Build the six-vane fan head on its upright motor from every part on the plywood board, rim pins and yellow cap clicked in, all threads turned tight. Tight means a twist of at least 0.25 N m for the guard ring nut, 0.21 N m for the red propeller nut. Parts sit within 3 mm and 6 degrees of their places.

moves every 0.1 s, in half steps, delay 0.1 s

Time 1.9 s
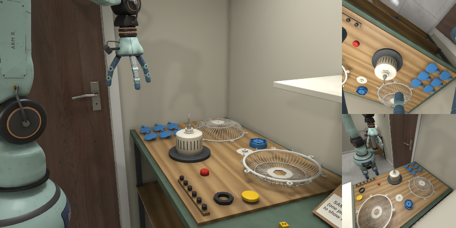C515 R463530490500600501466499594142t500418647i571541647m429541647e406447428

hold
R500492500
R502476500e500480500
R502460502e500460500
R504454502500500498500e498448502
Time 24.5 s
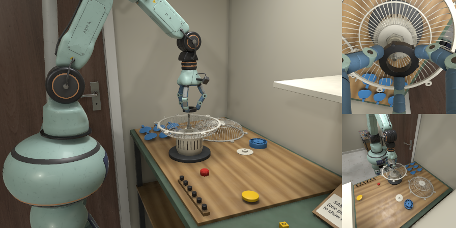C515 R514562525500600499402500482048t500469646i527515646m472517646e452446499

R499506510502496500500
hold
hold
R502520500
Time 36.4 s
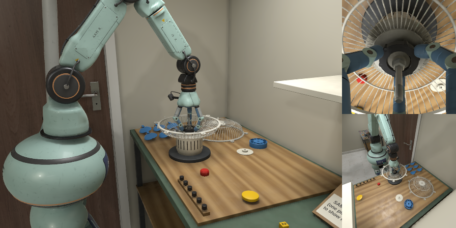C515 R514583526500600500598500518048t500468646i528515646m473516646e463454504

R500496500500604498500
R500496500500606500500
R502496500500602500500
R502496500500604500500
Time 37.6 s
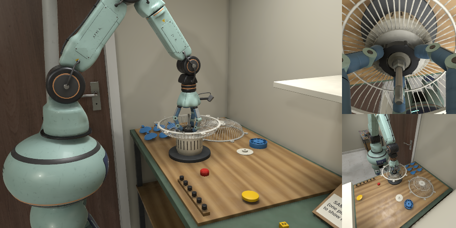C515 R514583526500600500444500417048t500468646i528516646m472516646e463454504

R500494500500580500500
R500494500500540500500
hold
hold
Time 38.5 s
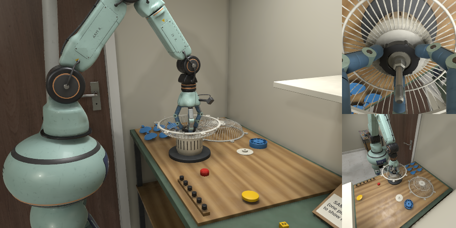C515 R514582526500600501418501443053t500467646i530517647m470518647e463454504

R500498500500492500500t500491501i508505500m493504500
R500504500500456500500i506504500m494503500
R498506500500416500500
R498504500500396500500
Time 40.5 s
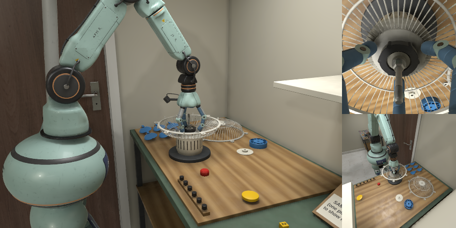C515 R514583526500600500551500586068t500458647i537521647m464521647e463454504

R500498500500392500500
R500498500500392500500
R500500500500392500500
R500502500500394500500
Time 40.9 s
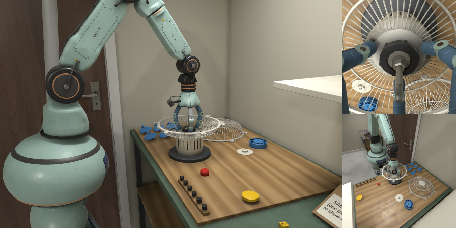C515 R514583526501600500472500596068t500458647i537521647m464521647e463454504

R500500500500392500500
R500500500500392500500
R500500500500392500500
R500500500500392500500
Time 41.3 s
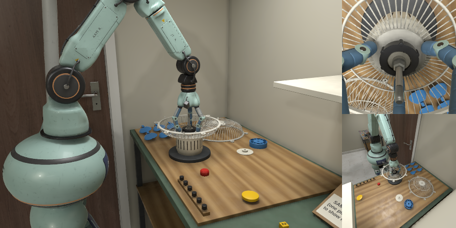C515 R514583526501600500411500546068t500458647i537521647m464521647e463454504

R500500500500400500500
R500500500500436500500
R500500500500478500500
hold
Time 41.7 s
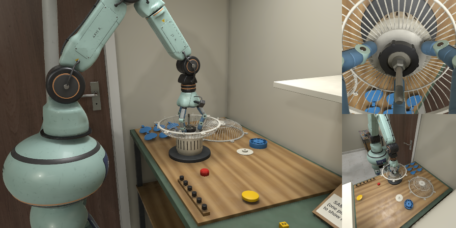C515 R514583526500600500400500499068t500458647i537521647m464521647e463454504

hold
Rt500506500i496498500m504497500
hold
Rt500506500i496498500m504497500
Rt500506500i496498500m504497500
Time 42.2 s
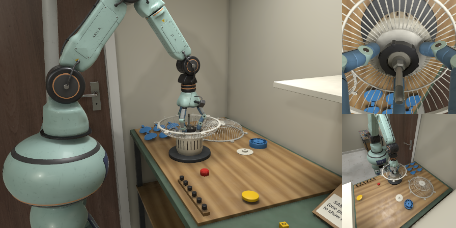C515 R514583526501600500400501500060t500463647i533519647m467519647e463454504

Rt500506500i496497500m504498500
Rt500506500i496497500m504498500
Rt500501499i496497500m504498500
Rt500503499i499500500m501499500
Rt500513495i487493495m513492495
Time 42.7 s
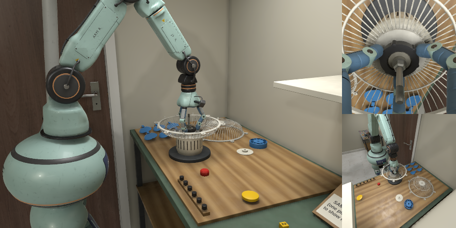C515 R514583526501600500400501500052t500467647i530517647m470517647e463454504

Rt500523491i475486488m525486488
Rt500530486i467481481m533481481
Rt500529487i468481482
R500498500500524500500
R500498500500566500500t500528488i469481483
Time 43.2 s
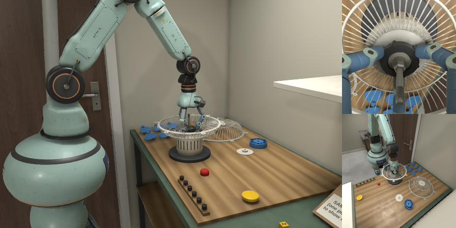C515 R514583526501600500400501502047t500469646i528516646m472516646e463454504

R498498500500596500500
R498498500500608500500
R500498500500608500500
R500498500500608500500
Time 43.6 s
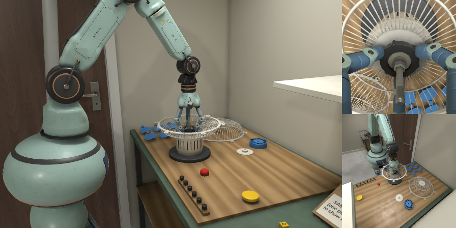C515 R514583526501600500425500566047t500469646i528516646m473516646e463454504

R500498500500610500500
R500496502500608500500
R500496502500608500500
R500496502500610500500
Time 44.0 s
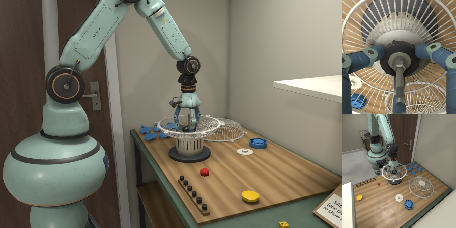C515 R514583526500600500497500600047t500469646i528516646m473516646e463454504

R500496502500608500500m530480483
R500496502500610500500
R500496502500608500500
R500496502500608500500
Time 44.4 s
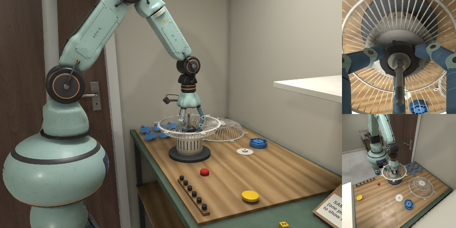C515 R514583526500600500570500571047t500469646i528516646m472516646e463454504

R502496500500610498500
R502496500500608498500
R502496500500608500500
R502496500500608500500
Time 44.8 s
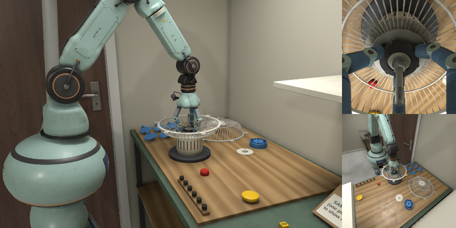C515 R514583526500600500600500498047t500469646i528516646m472516646e464454504

R502496500500608500500
R502496500500608500500
R502494500500608498500
R502494500500610498500
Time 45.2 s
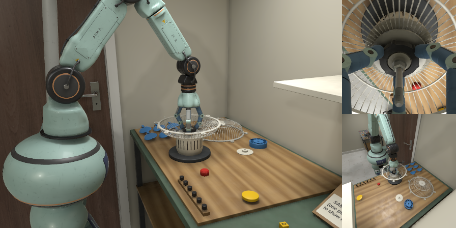C515 R514583526500600500567500426047t500469646i528516646m472516646e464454504

R502494500500610500500
R502494500500610500500
R500494500500608500500
R500494500500610500500
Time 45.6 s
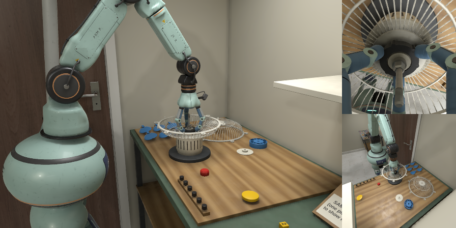C515 R514583526500600501492501400047t500469646i528516646m472516646e464454504

R500494498498608500500
R500494498498608500500
R500494500500584500500
R500494500500540500500
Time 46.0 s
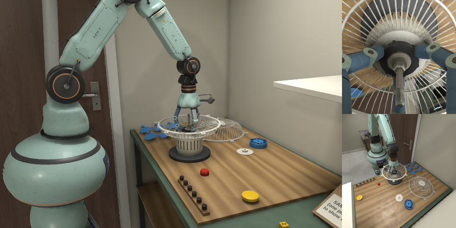C515 R514584526500600500424500435047t500469646i528516646m472516646e464454504

Rm531480482
hold
hold
Rt500515495i483490493m517489493
R500492498t500499500i500499500m501500500
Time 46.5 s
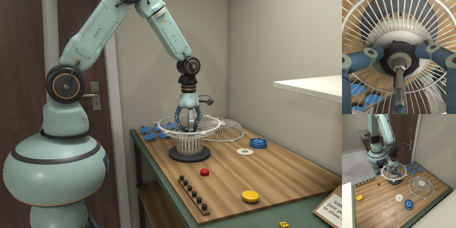C515 R514584526500600500418500443048t500469646i528516646m472516646e464454504

Rt500498500i502501500m498501500
Rt500496500i503502500m497502500
Rt500491500i508504500m493504500
R498500500500492500500t500491500i507504500m493504500
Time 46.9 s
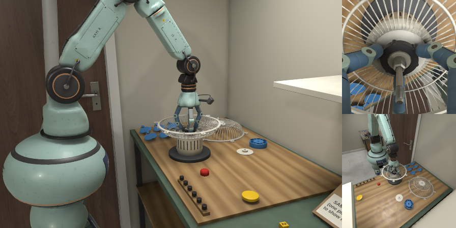C515 R514582526500600500418501443055t500465647i530518646m469518647e463454504

R498502500500456500500m495503500
R500504500500418500500i502501500
R500504500500398500500
R500502500500394500500
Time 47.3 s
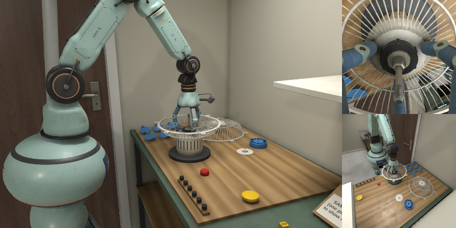C515 R514583526500600500448500415069t500457647i536521646m463521647e463454504

R500502500500394500500
R500502500500394500500
R500500500500396500500
R500498500500396500500
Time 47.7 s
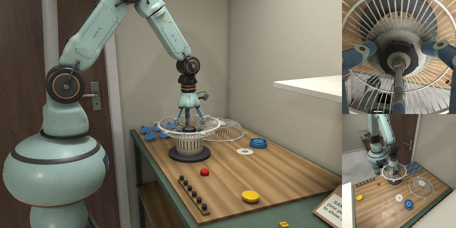C515 R514583526501600500524500403069t500457647i537521646m463521647e463454504

R500500500500396500500
R500500500500394502500
R500500500500396502500
R500500500502394500500
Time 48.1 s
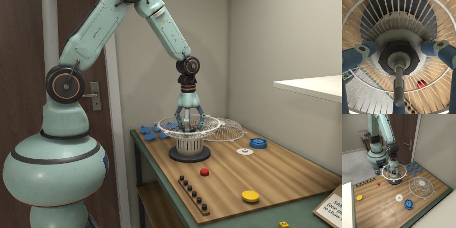C515 R514583526500600500586500449069t500457647i537521646m463521647e464454504

R500500500502394500500
R500500500500394500500
R500500500500396500500
R500500500500404500500
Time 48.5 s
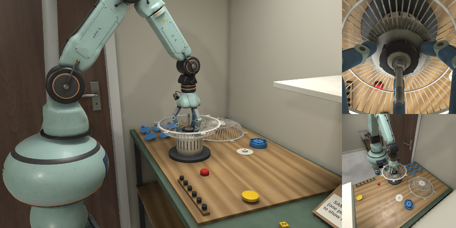C515 R514583526500600501597499526069t500457647i537521646m463521647e463454504

R500500500500440500500
R500500500500478500500
R500500500500496500500
hold
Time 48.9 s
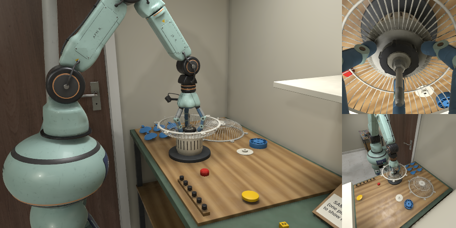C515 R514583526500600501581499559069t500457647i537521646m463521647e464454504

Rt500505500i496498500m504497500
hold
Rt500505500i496498500m504498500
Rt500505500i496498500m505498500
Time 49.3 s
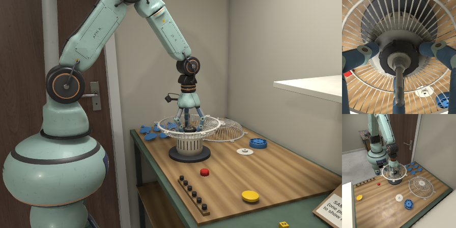C515 R514583526500600501581499559061t500462647i533519646m466519647e463454504

Rt500505500i496498500m505498500
Rt500505500i496498500m505497500
Rt500505500i496498500m504497500
Rt500500499i499499500m500499500
Rt500510497i488493496m513492495
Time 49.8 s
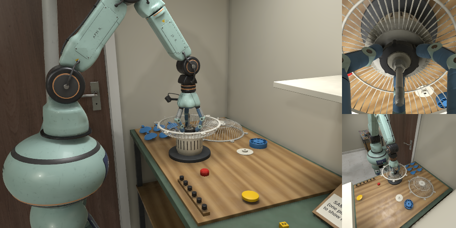C515 R514583526500600501581499559051t500467646i529517646m471517647e463454504

Rt500521492i476486489m525485488
R502500500500506500500t500528488i467481482m534481481
R500498500500536500500
R500498500500568500500m532481482
R500498502500584500500
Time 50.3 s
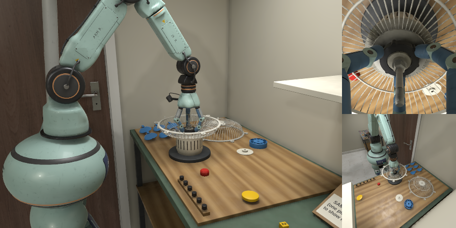C515 R514584526500600501593500536048t500469646i528516646m473516646e464454504

R500498502500588500500
R502498502500590500500
R502498500500586500500
R500498500500578500500
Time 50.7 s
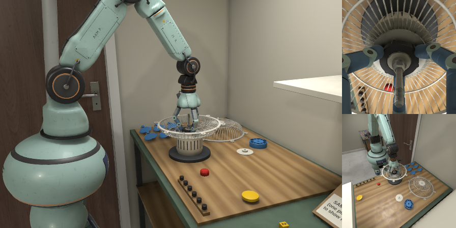C515 R514584526500600501596500472047t500468646i528516646m473516646e464454504

R500496500500570500500
R502496500500564500500
R502498500500566500500
R502496500500566500500
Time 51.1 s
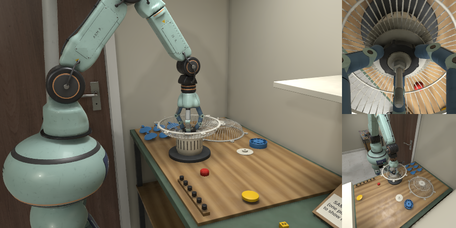C515 R514584526500600501570500429047t500468646i528516646m473516646e464454504

R502496500500566500500
R502496500500564500500
R502496500500564500500
R502496500498564500500
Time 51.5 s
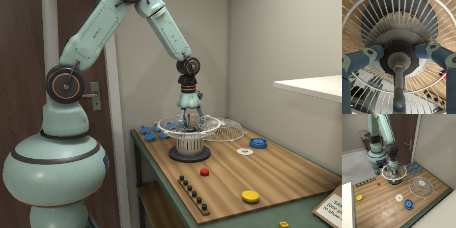C515 R514584526500600501529501404047t500468646i529515646m474517646e464454504

R502496500498566500500i467485482m530479482
R504496500500566498500i465487482m527477482
R500500500500488500500i463490482m525474482
Ri462493482m523471483
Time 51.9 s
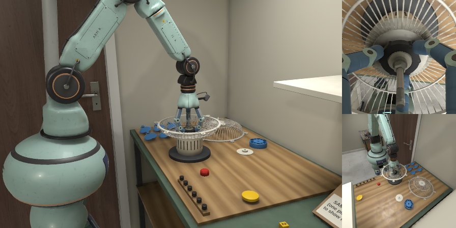C515 R514584526501600500504500400048t500469646i530512646m476520646e464454504

hold
Ri467488483m529475482
hold
R496500498500504500500
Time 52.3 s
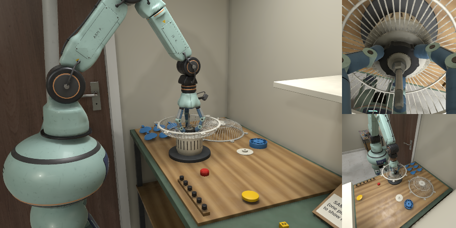C515 R514584526500600500511500401048t500469646i528515646m473518646e464454504

R496500498500510500500
R496500498500516500500i466489483m529474481
R496500498500518502500
R498500498498520502500i465491483m527471481
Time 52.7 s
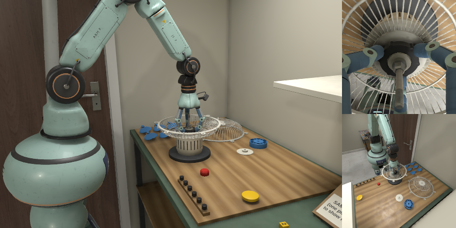C515 R514584526500600501503501400048t500469646i529513646m474520646e464454504

R500500500500498500500
Ri463494483m525469481
hold
hold
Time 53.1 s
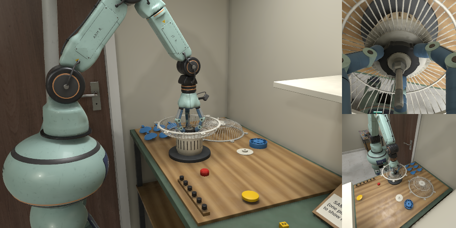C515 R514584526500600501506501400048t500469646i529514646m474519646e464454504

hold
R498498500t500519493i473494489m519477488
R496498500t500506498i492498498m506493498
Rt500499500i501501500m499500500
Rt500497500i502502500m497501500
R498498500500502500500t500495500i503503500m494502500
R498496500t500488500i507507500m489503500
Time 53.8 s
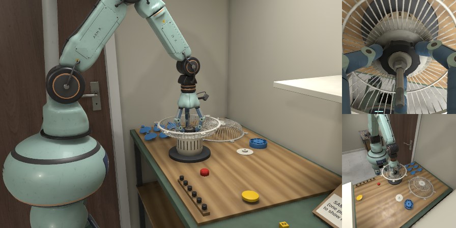C515 R513583526500600501504501400055t500465646i533515646m471521646e464454504

R500478500t500491500i508508500m491502500
R502458500i505505500
R504444500i501502500m498500500
R514438503500498498500
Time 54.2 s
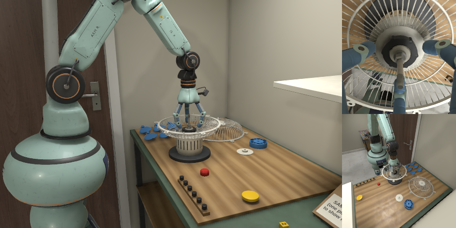C515 R514576526500600501504501400072t500456646i539522646m462522646e459451502

R553442511500492492500
R593452516499486486500
R615466519499482484500
R622476522499482482500
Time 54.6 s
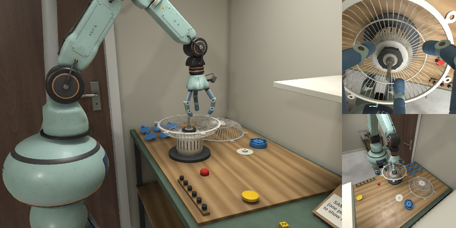C515 R531565529509600501513500401072t500456646i538522646m462522646e461452502

R622488522499482482500
R624500522499480480500
R620518521497480480500
R622536520497480478500
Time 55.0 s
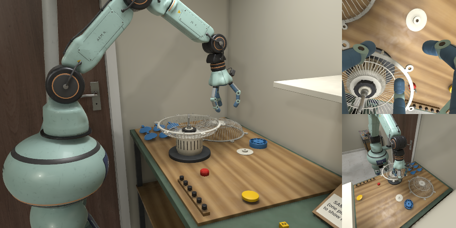C515 R558564534521598501527495404072t500456646i538522646m462522646e473463506

R616552521497480478500
R607562519495480478500
R605572519495482478500
R603578518495482480500
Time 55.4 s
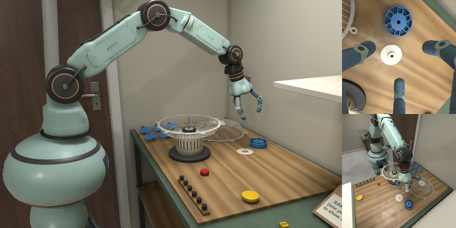C515 R582576539535594502539487409072t500456646i538522646m462522646e487482510

R597578518495482480500
R589576516495484480500
R567566512495488484500
R545552507497492490500
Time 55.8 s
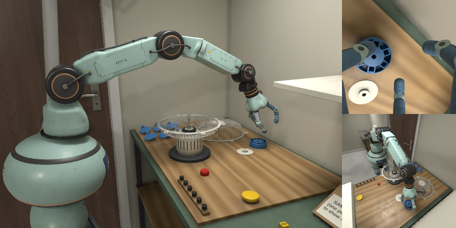C515 R601591542545589502547478415072t500456646i538522646m462522646e496507513

R522528505500496494500
R506510502
hold
hold
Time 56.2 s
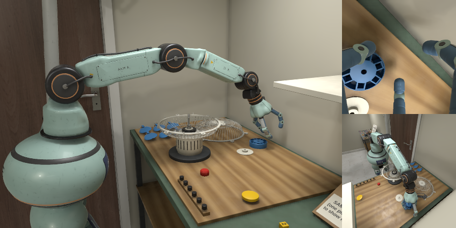C515 R604595542547588503548477415072t500456646i538522646m462522646e497512513

R500522502
R498540504500498500500
R498544504
R496534502
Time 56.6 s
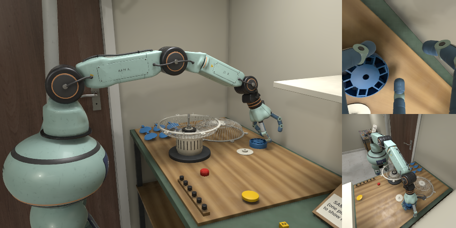C515 R604601543547588503549477416072t500456646i538522646m462522646e498517513

R486520499500500502500
R474508498500500506500
R468500498499500512500
R464502498499500518500
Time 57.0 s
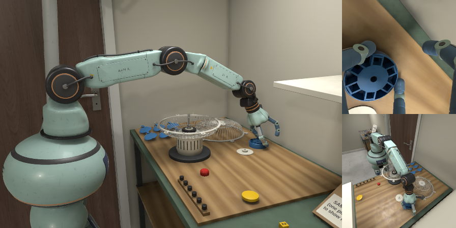C515 R599604543543590503550479416072t500456646i538522646m462523646e497514514

R466502498499500520500
R468502498499500520500
R472502500499500518500
R480498499499500512500
